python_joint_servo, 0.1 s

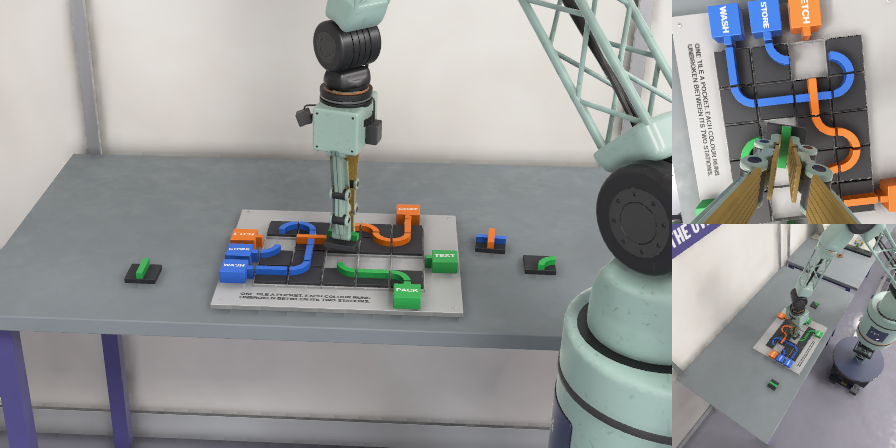R joints 48 39 121 1 19 -35, 470 -481 88, 2 -1 -100, -24 -97 1, 11. Torso joints 164. Base. Camera 355 1166 926, 7 -89 -45, -100 -8 0
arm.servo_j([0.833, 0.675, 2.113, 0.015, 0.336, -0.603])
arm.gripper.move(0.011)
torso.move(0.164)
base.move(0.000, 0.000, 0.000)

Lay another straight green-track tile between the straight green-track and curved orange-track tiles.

arm.servo_j([0.870, 0.665, 2.158, 0.003, 0.321, -0.786])
arm.gripper.move(0.000)
